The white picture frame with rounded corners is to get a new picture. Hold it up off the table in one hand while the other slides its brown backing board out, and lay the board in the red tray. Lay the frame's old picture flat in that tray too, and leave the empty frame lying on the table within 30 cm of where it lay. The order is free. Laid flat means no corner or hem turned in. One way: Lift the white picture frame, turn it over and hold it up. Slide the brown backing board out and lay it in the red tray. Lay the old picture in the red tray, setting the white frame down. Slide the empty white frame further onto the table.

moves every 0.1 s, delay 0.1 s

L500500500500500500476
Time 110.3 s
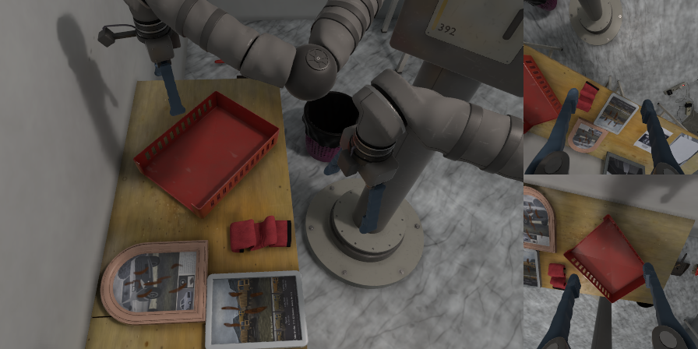C557 R449656410500600500459500591124e525615383 L547658342500600500541500409124e627596317

L497513493500492505500
L492533483499479512500
L488552473500467518500
L486562466501460523500
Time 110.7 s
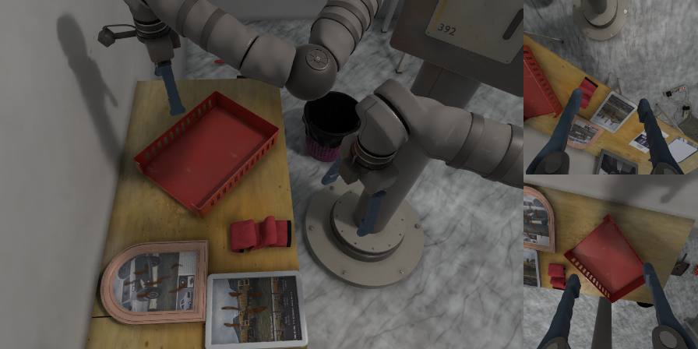C557 R449656410500600500459500591124e525615383 L546664339494600499551502414101e629599316

L484565464503457525500
L484566463504457527500e544567499
L484567464507457528500
L485567464509458528500
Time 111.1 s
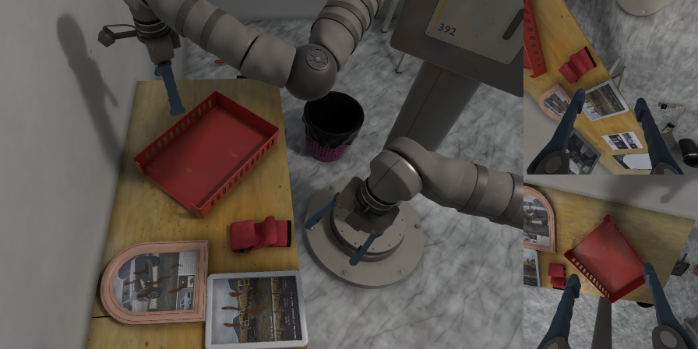C557 R449656410500600500459500591124e525615383 L541686327467594492583525450100e643622314

L485566464512460529500
L485566463515461530500
L485565464516464529500
L484563467516468528500
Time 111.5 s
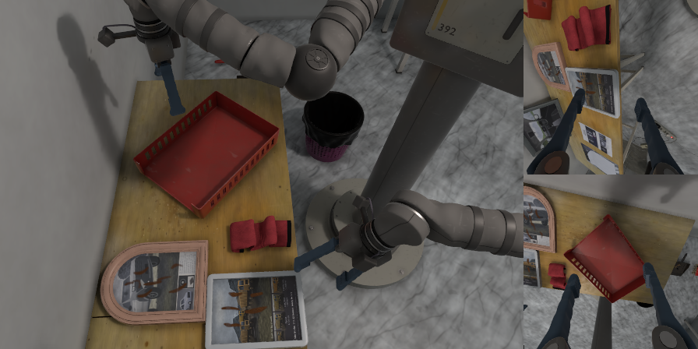C557 R449656410500600500459500591124e525615383 L536707316445582486583555493100e654643321

L482560473513475523500
L478556482509483516500e489537532
L480544489e481523524
L486527495501495504500e484512514
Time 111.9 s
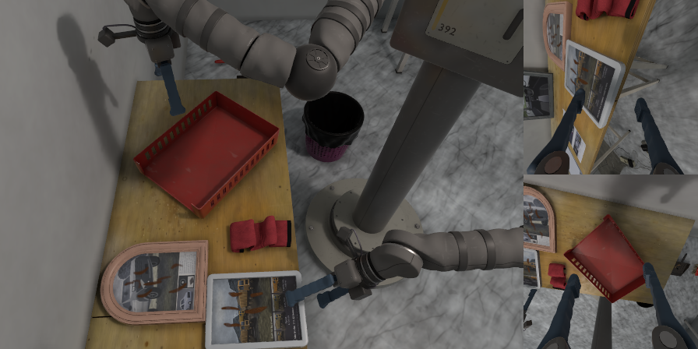C557 R449656410500600500459500591124e525615383 L529724309433572482570569518100e653656330

L494513498500498502500
hold
hold
hold
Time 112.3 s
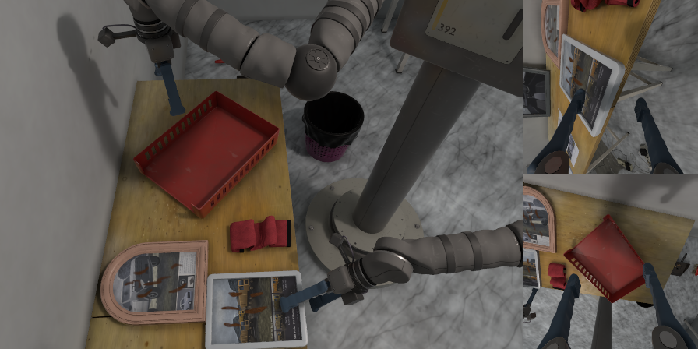C557 R449656410500600500459500591124e525615383 L528728308432571481568571519100e651657332

L499501500
L495505500
L492511500
L493514501
L497514501
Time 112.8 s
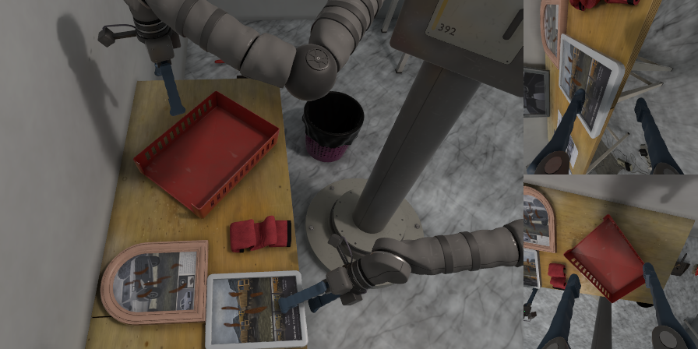C557 R449656410500600500459500591124e525615383 L526729308432571481568571519100e649657333

L506510501
L512505501
L518504501
L521504501
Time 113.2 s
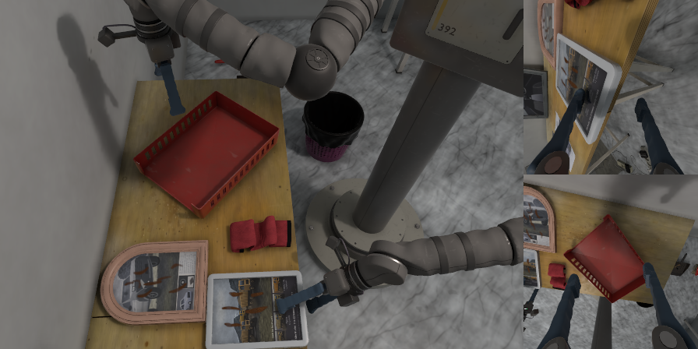C557 R449656410500600500459500591124e525615383 L527731309431570481567571519101e651659334

L522504501
L522504501
L522504501
L521504501
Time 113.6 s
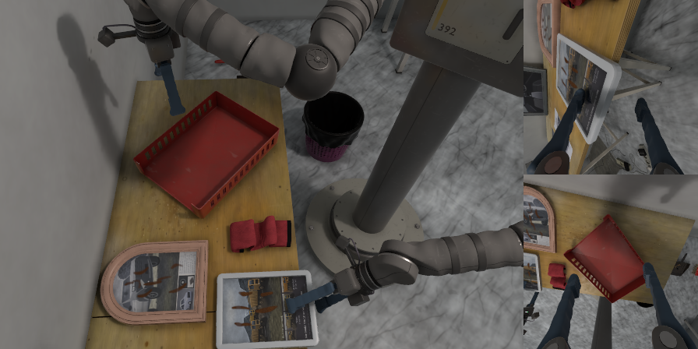C557 R449656410500600500459500591124e525615383 L533732309431570481567572519101e658660333

L516504501
hold
hold
hold
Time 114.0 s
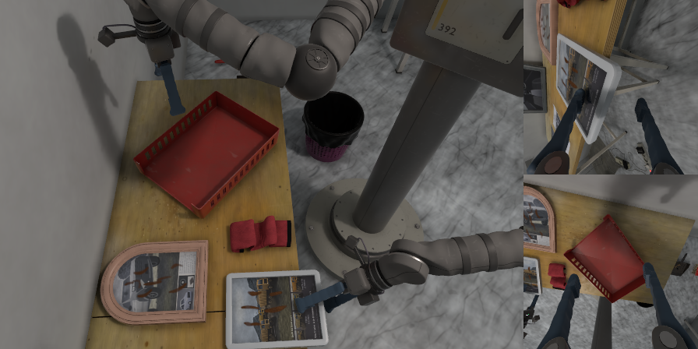C557 R449656410500600500459500591124e525615383 L537732309431570481567572519101e661660333

hold
L500499498498500507500
L497494497496501516460
L495489495494502525460
L494484495494504530460
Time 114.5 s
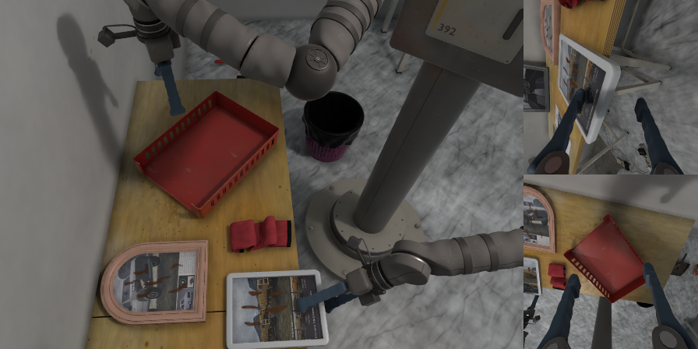C557 R449656410500600500459500591124e525615383 L537731309425563479561578517100e665663336

L495485497494506530500
L497487498495507529460
L497489499495508528477
L497489499496509527500
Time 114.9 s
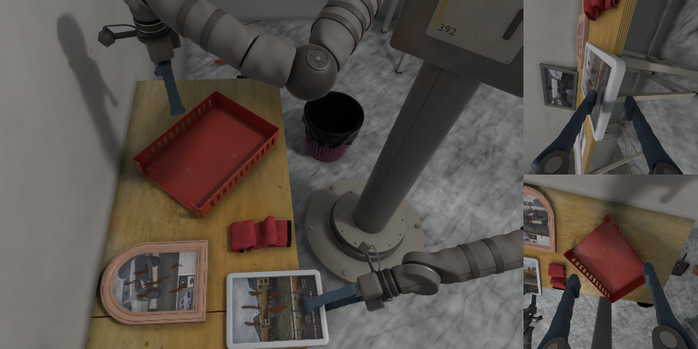C557 R449656410500600500459500591124e525615383 L535727308410539481538592509053e668667340

L498490499496510528500
L498489499496510527460
L499491500497508520460
L500494501498505512470
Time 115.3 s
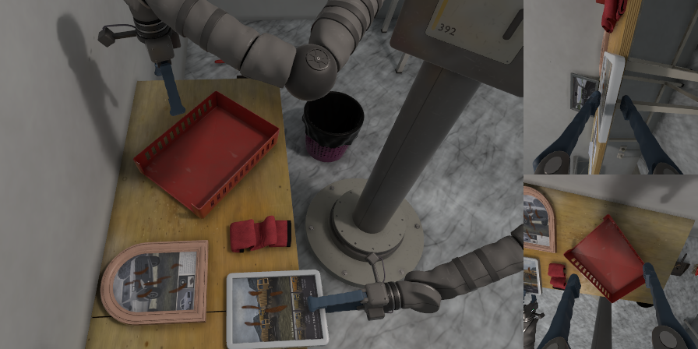C557 R449656410500600500459500591124e525615383 L534724307401510489510599502030e660668342

hold
hold
L500500500
hold
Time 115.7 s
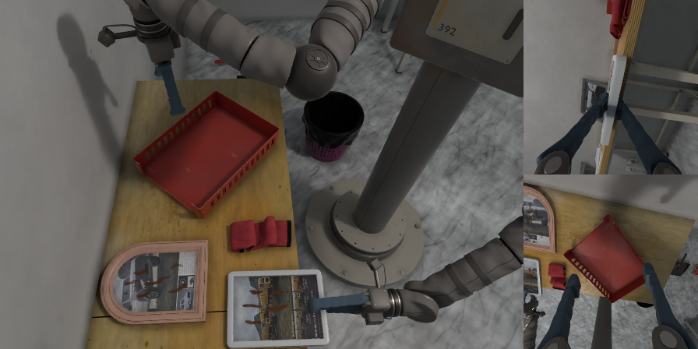C557 R449656410500600500459500591124e525615383 L534723307400500493500600500003e654668343

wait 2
L501495501500500502500
L503489503500500505500
L505477506500500511500
L507466509499500516500
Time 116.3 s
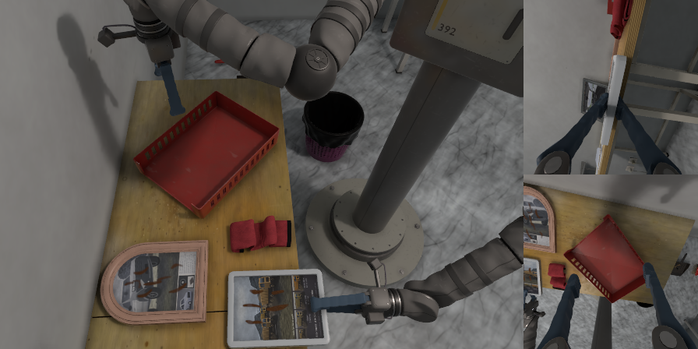C557 R449656410500600500459500591124e525615383 L535721308400497493497600500003e655669344

L510453512499500522500
L512444514498500527500
L513438515496499530500
L513436516492497531500
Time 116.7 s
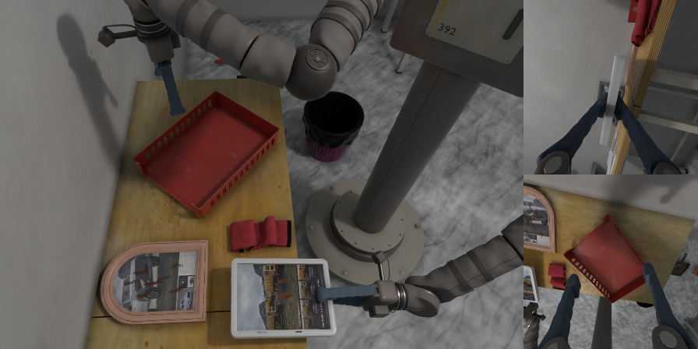C557 R449656410500600500459500591124e525615383 L538707311403475494475597498003e658671346

L513436517486494531500
L514436518479490531500
L513439518472485529500
L511443517467480526500
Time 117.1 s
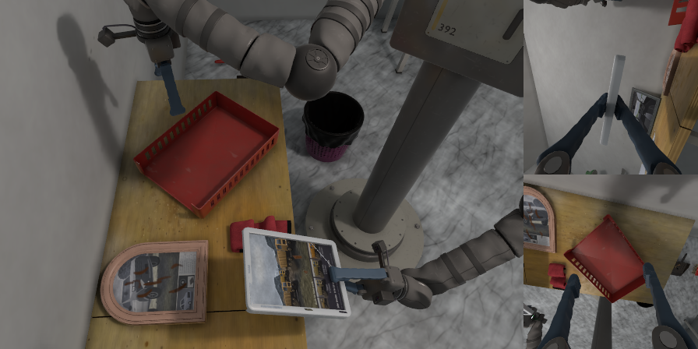C557 R449656410500600500459500591124e525615383 L541690316414449494450585484003e656673350

L507452515464476521500
L502460513463474516500
L497467510463474511500
L493471508463475508500
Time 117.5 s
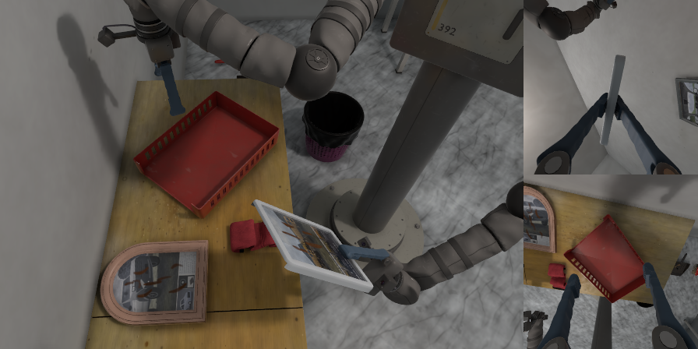C557 R449656410500600500459500591124e525615383 L544674321430429500441558444003e651673353

L491473507463476507500
R502500499499500499460 L491475506464476507500
R511501494491498493460 L493477508464476509500
R521501488483495487460 L495480510465476510500
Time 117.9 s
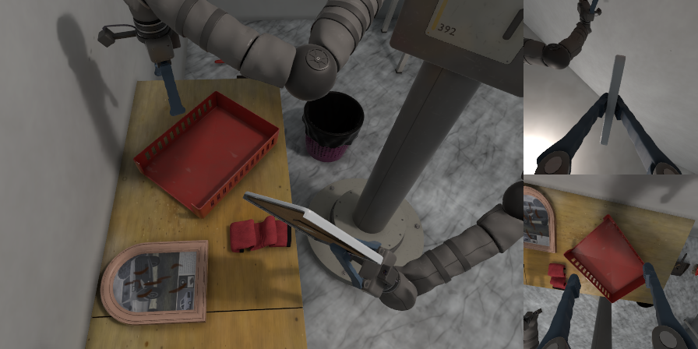C557 R450657409500600499459501591124e525614382 L541665324434426513460520411003e647671350

R529501483476493482500 L496485512464477510500
R534501480473492479460 L496491512463478509500
R535500478471492478460 L495498512460479507500
R536500478470492479471 L494504510458480505500
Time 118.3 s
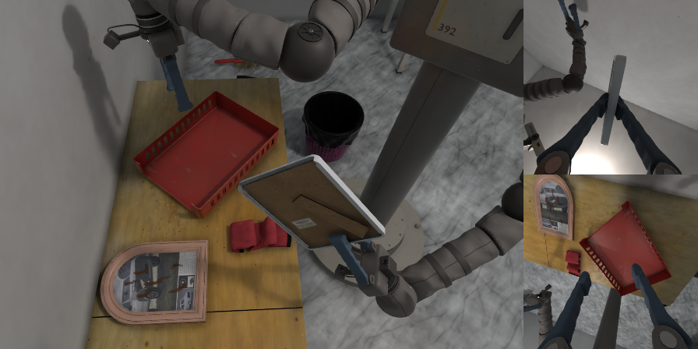C557 R457657406517597480456526586079e521601383 L540660327436427524481484403003e646670349

R535499479470493479500e469441528 L492509509454482504500
R536499479470493480500e466446535 L492512508451484504500
R535498479469493480500 L492512508449487506500
R535498479468494481500 L493511508449491508500
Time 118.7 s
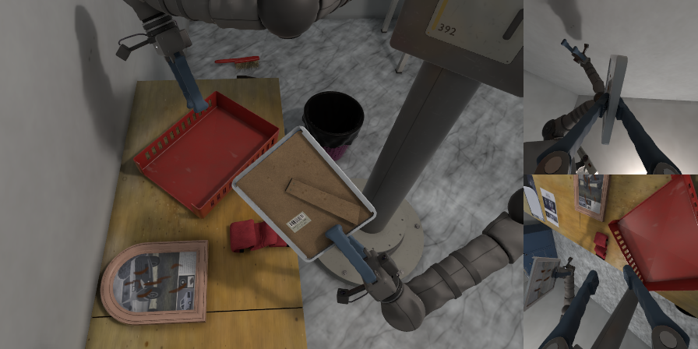C557 R469657399543576451461564566050e509579393 L537663330431444546503434425003e646664341

R534497479468495482500 L494510507451495508500
R534497480469496482500 L495508506456499507500
R534498478471496484500 L497506506463502504500
R534501476475497486500 L499504505471504501500
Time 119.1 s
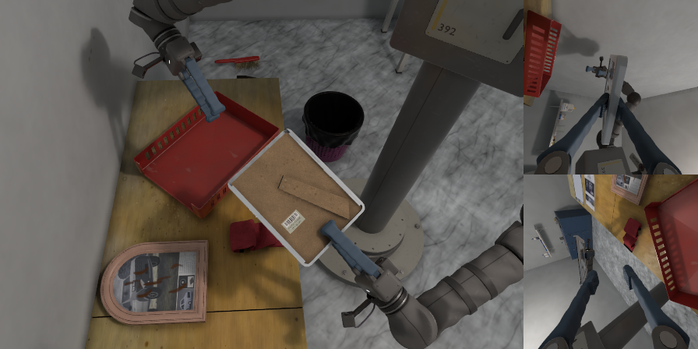C557 R481657392559545433474589537050e497574406 L535666332431469566512406468003e645656333

R534506470482498491500 L500502504480504498500
R534511467490499495500 L501501503488504497500
R525511474 L501500502
R515507484499500499500
